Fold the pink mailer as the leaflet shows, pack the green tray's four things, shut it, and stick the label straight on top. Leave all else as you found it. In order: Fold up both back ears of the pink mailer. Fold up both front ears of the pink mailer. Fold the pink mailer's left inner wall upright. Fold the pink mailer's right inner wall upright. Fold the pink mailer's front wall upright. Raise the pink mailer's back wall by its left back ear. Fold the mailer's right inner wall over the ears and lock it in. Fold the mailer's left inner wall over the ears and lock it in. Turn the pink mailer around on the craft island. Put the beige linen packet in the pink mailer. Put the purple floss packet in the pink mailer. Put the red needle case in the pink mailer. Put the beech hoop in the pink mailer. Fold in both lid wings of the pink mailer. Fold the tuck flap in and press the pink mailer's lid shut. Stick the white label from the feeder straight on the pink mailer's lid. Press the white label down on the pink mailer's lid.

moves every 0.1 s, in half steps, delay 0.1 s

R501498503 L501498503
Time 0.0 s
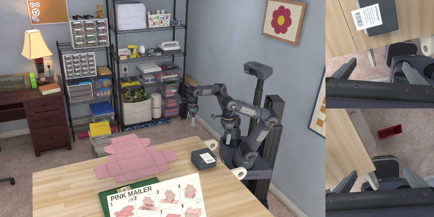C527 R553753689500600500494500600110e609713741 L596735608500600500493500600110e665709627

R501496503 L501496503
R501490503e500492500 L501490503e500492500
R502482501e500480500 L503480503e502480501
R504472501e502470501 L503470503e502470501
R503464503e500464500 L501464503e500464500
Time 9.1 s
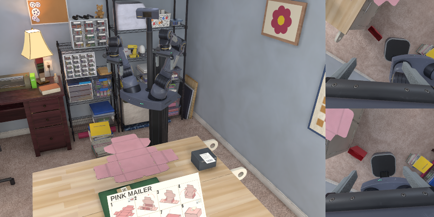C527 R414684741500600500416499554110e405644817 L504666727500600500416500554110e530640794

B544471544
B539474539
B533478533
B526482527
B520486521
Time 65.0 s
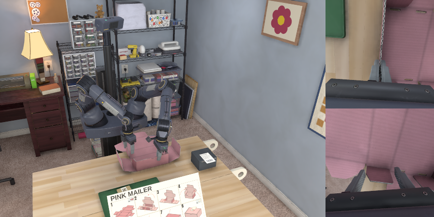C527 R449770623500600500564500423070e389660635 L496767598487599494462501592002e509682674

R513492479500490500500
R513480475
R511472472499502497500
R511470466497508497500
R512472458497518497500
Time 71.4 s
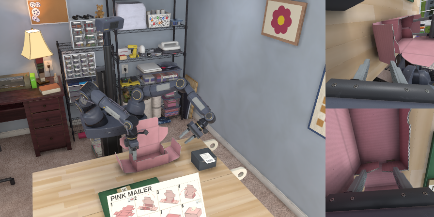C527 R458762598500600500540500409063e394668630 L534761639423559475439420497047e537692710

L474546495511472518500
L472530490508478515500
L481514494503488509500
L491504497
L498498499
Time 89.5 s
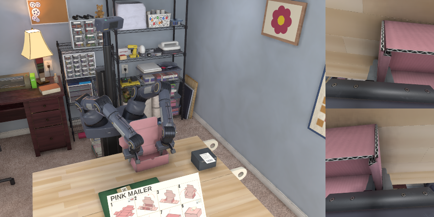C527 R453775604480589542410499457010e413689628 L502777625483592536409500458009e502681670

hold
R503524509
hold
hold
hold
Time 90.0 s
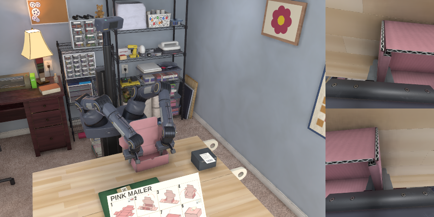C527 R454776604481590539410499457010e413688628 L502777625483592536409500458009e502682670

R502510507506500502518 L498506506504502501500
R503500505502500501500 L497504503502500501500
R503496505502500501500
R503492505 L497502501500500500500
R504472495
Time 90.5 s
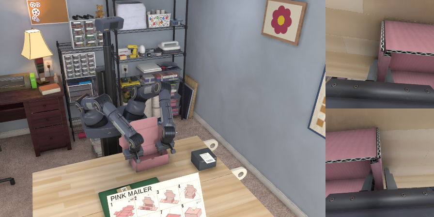C527 R455776603481591537410499457028e413687628 L502777625483592536410500457009e502681670

R509446480
R515422469
R516412465 L497500503
R511404466496498499500 L497482503
R500400468493494496500 L499466504500502500500
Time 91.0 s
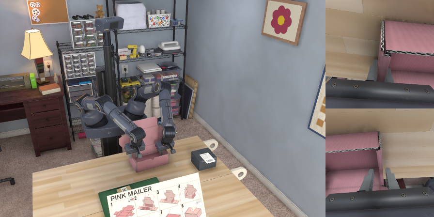C527 R458759596481590538410499457028e414688628 L501776625483592536410500457009e502681670

R480400477489488494500 L505460504494512498500
R463406483486484491500 L509472505491524497500
R453406488482482490500 L515476505485538495500
R448408491483482488500 L519478506479548493500
R448410493483482488500 L520482504476554496500
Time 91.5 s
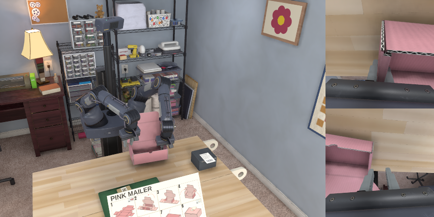C527 R451734591484595525416500446028e408674633 L504769626493595531403500477009e501674674

R448410491485482489500 L516490501477554499500
R448408491485482489500 L515494494483556501500
R448410491485482487500 L510496489489558501500
R450412492485482487500 L505498485496556501500
R450410492485482487500 L503498480497558501500
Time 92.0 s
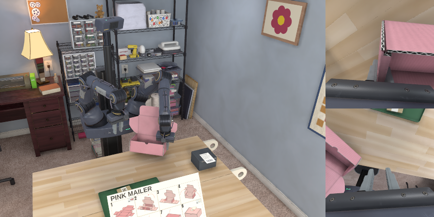C527 R438711588492599509426500433028e392656641 L508767624505599516404500528009e503667681

R458420494487484487500 L500498475500558500500
R463434496491488490500 L498498470500558500500
R477460499496494494500 L491498465500560500500
R491486501499498497500 L489500463500560500500
L486500459501558498500
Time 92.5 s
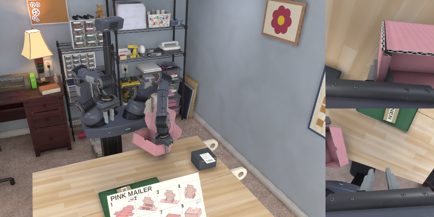C527 R429695587500600500433500426028e380648647 L507767616512599511432500573009e503670679

L484500459501558496500
L481500458503556491500
L479502457505558485500
L477504456506558483500
L478504459504556482500e477518473
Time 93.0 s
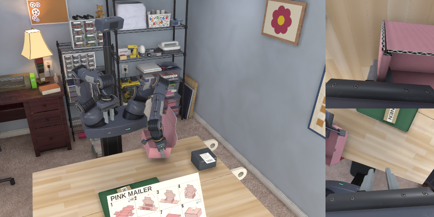C527 R429695587500600500433500426028e380648648 L503767605524597505479500598009e498674672

L480504459499556483500
L479504461499558483500
L479502463498556487500
L481502464498556489500
L483504469497558495500
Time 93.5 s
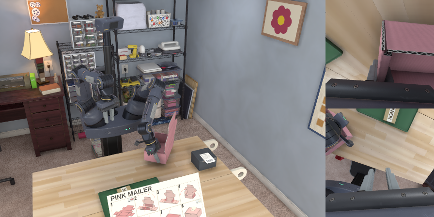C527 R429695587500600500433500426028e380648648 L497769594536592489530500596009e493676668

L486508472499558497500
L489512482498546499500
L491516489500534500500
L496520494500518500500
L498526499
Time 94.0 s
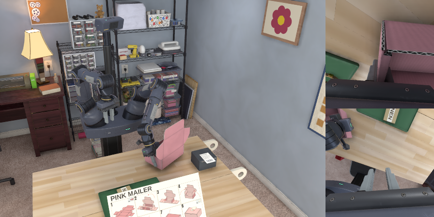C527 R429695587500600500433500426028e380648648 L494772588530592474566500575009e495677668

L501522503
L501514503
L501506503500500500500
hold
L499500502
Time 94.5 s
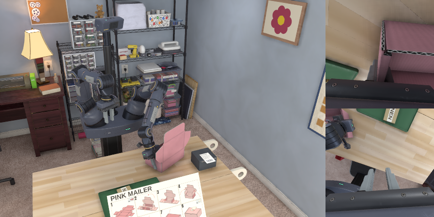C527 R429695587500600500433500426028e380648648 L494776588530592474567500575009e496680667

hold
R499500502500500500540 L499500502498500499521
R499500502500500500540
R499498502500500500540 L499500502500500500500
R499498502500500500540
R499498504500500500540 L499496504
R499500504500500500540 L487464513
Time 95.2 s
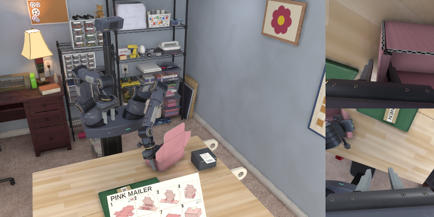C527 R429695587500600500433500426047e380648647 L494776588529592474567500575030e496680667

R499498504498500499537 L475428523
L468394533
L467382542500498500500e495434551
L480408540501482503500e494454538
R500500500 L495442539504462506500e492474518
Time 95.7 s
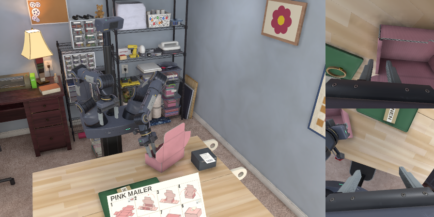C527 R429695587500600500433500426091e380648648 L488755596530592474566500575030e495667676

L508464539504452506500e491486508
L512470540504452506500
L518474542504452506500
L519476542502452507500
L519482544502452507500
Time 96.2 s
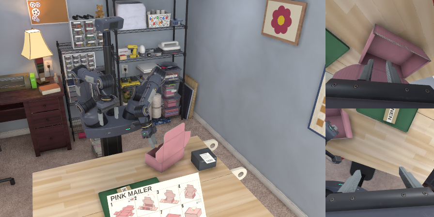C527 R429695587500600500433500426091e380648648 L491746605532594490529500596030e493662680

L521482545502452507500
L521480543500452506500
R496502501 L520478541499452508500
R480524489500506500500 L518474540499452508500
R465550473500514500500 L518470534500452506500
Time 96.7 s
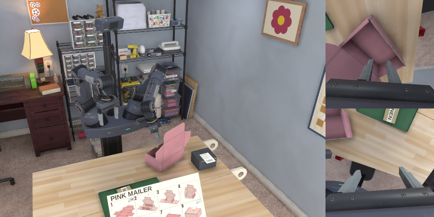C527 R429696587500600500433500426091e380648648 L497741616527596503486500599030e495658686

R450570460500524500500 L516468529498452506500
R445580456500530500500 L515464524497454508500
R441584455500534500500 L516460522497454508500
R443584456500534500500 L515460518496452505500
R442584453500534500500 L515458513496452505500
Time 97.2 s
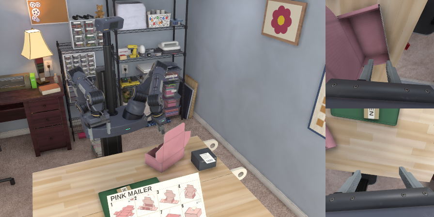C527 R415715576500600500417500444091e375650644 L501732622518598511446500584030e496655691

R441584455500532500500 L511456510496454505500
R443582456498532499500 L513456511494454504500
R443584456498534499500 L513456511494452504500
R444582454498534499500 L514456509494452504500
R442584453500534500500 L512456508494454504500
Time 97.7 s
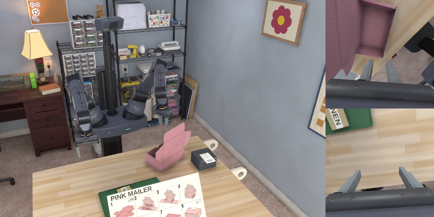C527 R400738564500600500404500471091e373656636 L505721624508599512416500554030e496653695

R442584453500534500500 L512456508493454502500
R441584455499532502500 L514456509493452502500
R448574459497520501500 L516456510493452502500
R462558468498508499500 L514458509493454502500
R476532483 L514456509494452500500
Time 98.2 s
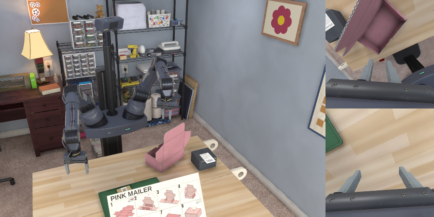C527 R386759552500600500400500495091e372669624 L509710626501600508401500514030e496650698

R491510495 L516454510492452499500
L516454510492452499500
L516456510494454498500
L515462507494460498500
L511468504494466498500
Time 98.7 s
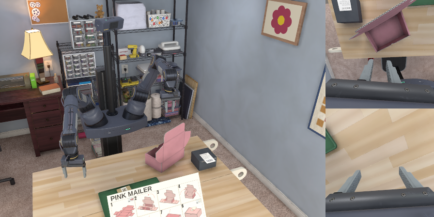C527 R384762551500600500400500496091e371672622 L513699627500600502404500471030e494648702

L507480504496480499500
hold
hold
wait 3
L501500504
hold
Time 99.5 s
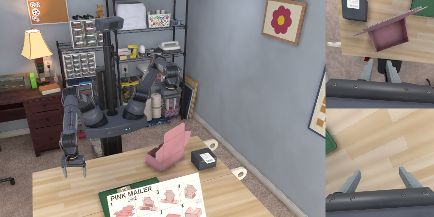C527 R384762551500600500400500496091e371672622 L514695627500600500408500460030e494647703

hold
hold
B501499504
B504496515
B508492531
B512488546
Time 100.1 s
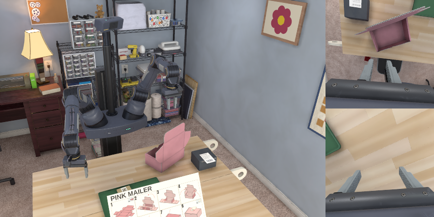C527 R388762549500600500400500493091e372672621 L516695630500600500409500458030e494647704

B516485559
B518483566
B520481573
B520481572
L499498504 B519483568
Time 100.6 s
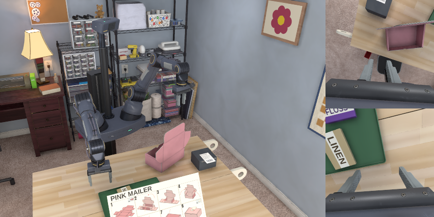C527 R426762537500600500404500471091e392672605 L532696645500600500421500438030e493647711

B515486558
B512488546
B508491532
B504496515
hold
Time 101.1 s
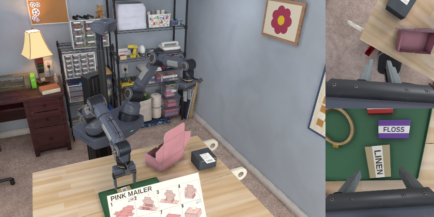C527 R454762534500600500411500455091e412672594 L541696658500600500433500426030e491647719

hold
hold
hold
R497528501
R497556501
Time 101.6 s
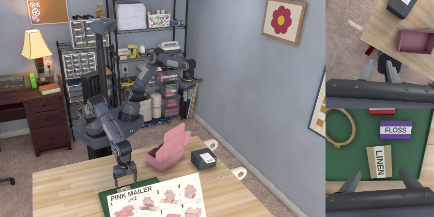C527 R455762534500600500411500455091e413672594 L541696658500600500433500426030e491647719

R497572501
R498566499
R497546501
R499522502
R499506502
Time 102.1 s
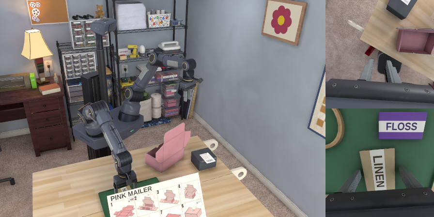C527 R454778534500600500411500455091e415679590 L541696658500600500433500426030e491647719

hold
hold
R499498502
R499498502500500500477
hold
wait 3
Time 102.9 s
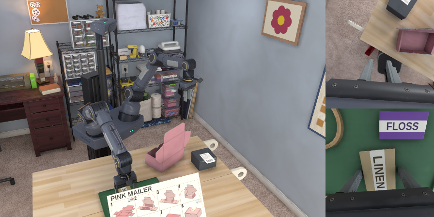C527 R454778534500600500411500455079e415679590 L541696658500600500433500426030e491647719

hold
R499492502
R499466502
R501436504500498500500
R500420506500486500500
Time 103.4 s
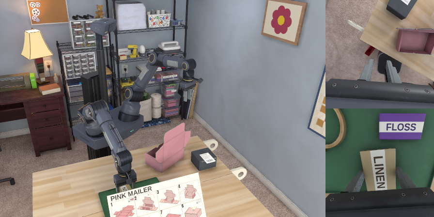C527 R454774534500600500411500455074e415678591 L541696658500600500433500426030e491647719

R499420508500474500500
R500430519500466500500
R499440534500462500500
R500456551500462500500
R500466561500462500500
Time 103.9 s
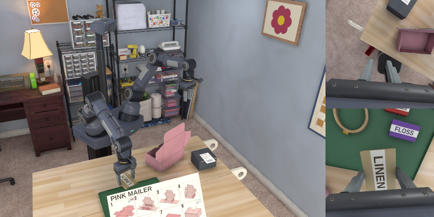C527 R455756539500600500426500433074e410668596 L541696658500600500433500426030e491647719

R502478568500462500500
R502488568500462500500
R504494571500460500500
R504496571500460500500
R507496572500460500500
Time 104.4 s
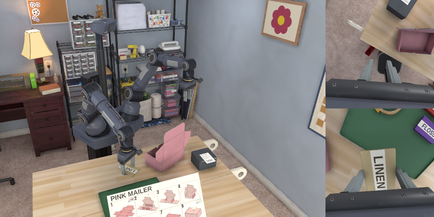C527 R456752556500600500453500411074e405658603 L541696658500600500433500426030e491647719

R511496569502462501500
R517496569502462501500
R522498566500462500500
R530498563500462500500
R535498560500460500500
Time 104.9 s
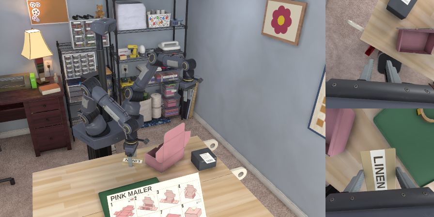C527 R461752574500600500487500401074e403653608 L541696658500600500433500426030e491647719

R540498556500460500500
R545500553500462500500
R549500548500462500500
R550500544500462500500
R551500543500462500500
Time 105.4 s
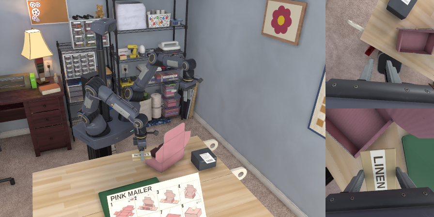C527 R473752587500600500522500403074e408653610 L541696659500600500433500426030e491647719

R552498545501462498500
R551498543501462498500
R552498545500462500500
R553500543498462499500
R554500546498462499500
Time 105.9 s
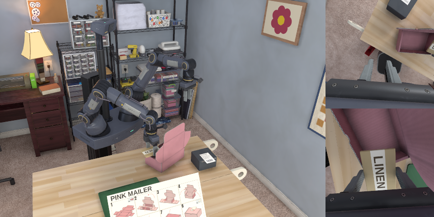C527 R488752598500600500554500416074e418657611 L541696659500600500433500426030e491647719

R554500546501464498500
R557500549501468498500
R558500547500480500500
R556500546500492500500
R534498530
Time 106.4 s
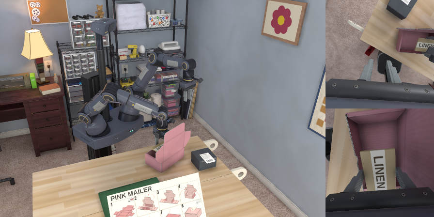C527 R503753609500600500574500433074e429663614 L541696659500600500433500426030e491647719

R513498513
R498498499
hold
hold
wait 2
R496498499
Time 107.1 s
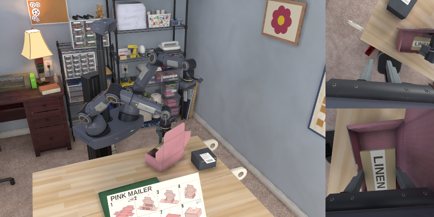C527 R506753612500600500574500433074e433665616 L542696659500600500433500426030e491647719

hold
hold
hold
R497530501
R499562504
R499578502
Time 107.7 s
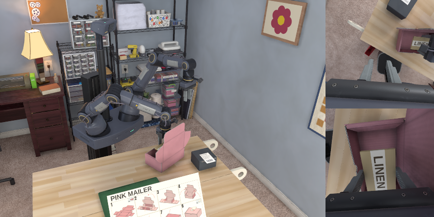C527 R506757612500600500574500433074e433666616 L541696659500600500433500426030e491647719

R500576500
R498574499
R496568501
R497550501
R497528501
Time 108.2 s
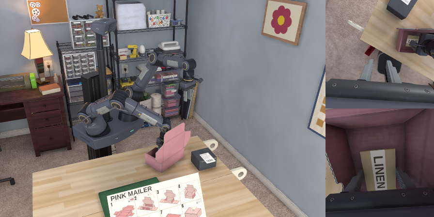C527 R506776612500600500574500433074e439674614 L542696659500600500433500426030e491647719

R498508499
hold
hold
R497500501500500500514
hold
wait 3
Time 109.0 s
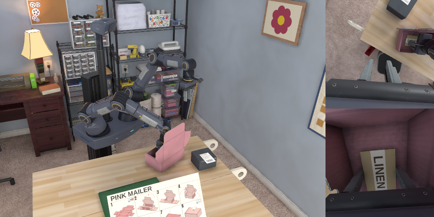C527 R507778612500600500574500433074e441676614 L541696659500600500433500426030e491647719

R498498499
R498480499
R498450499
R496418499
R493398496
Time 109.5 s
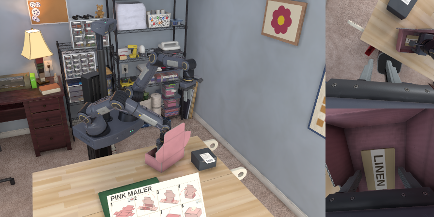C527 R506774612500600500574500432088e439674614 L542696659500600500433500426030e491647719

R481402487501504498500
R461420472503512499500
R444448458503524499500
R439474454503532497500
R438490454504536495500
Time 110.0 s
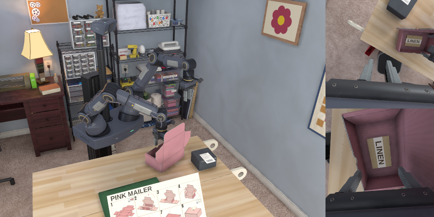C527 R500753606501600501568500426088e427662614 L541696659500600500433500426030e491647719

R438496454504538495500
R436498451504540495500
R438500452504538495500
R438500452504536495500
R437498449502538494500
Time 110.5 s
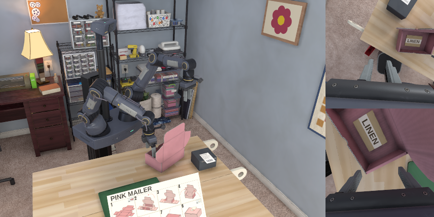C527 R484752594507600503539500408088e413655610 L541696659500600500433500426030e491647719

R438498452502538494500
R438498452500538494500
R441498449500538494500
R445498444500538494500
R453498438500538494500
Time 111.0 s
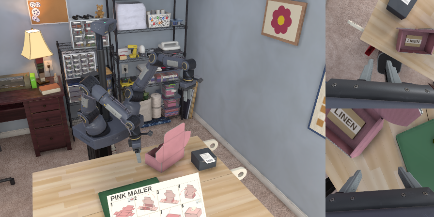C527 R468752581513599501506500400088e400651610 L541696659500600500433500426030e491647719

R462500432500536494500
R472498427500536494500
R481498426498538493500
R488498422497538495500
R491500419497538495500
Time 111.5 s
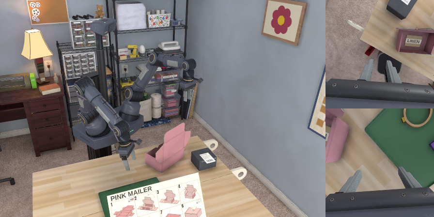C527 R458752563519598495472500404088e395652607 L541696658500600500433500426030e491647719

R493500420496538494500
R493498422496538494500
R493498422496538494500
R493500422496538494500
R493500420494538494500
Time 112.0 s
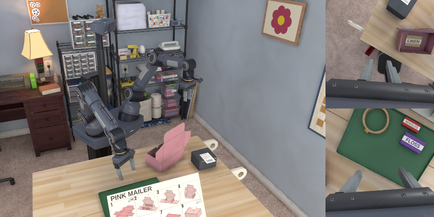C527 R456752542520597486441500419088e399657602 L541696658500600500433500426030e491647719

R493498420494538494500
R493498420495538496500
R493500420495538496500
R493508422493538496500
R491518427493536496500
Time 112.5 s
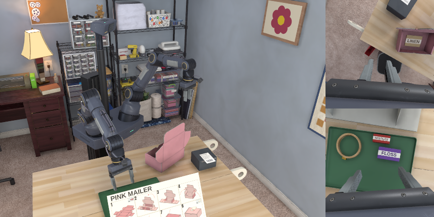C527 R454752521517595475417500445088e405665596 L541696658500600500433500426030e491647719

R494534443494528498500
R496554467496516499500
R498552489
R496528501498502499500
hold
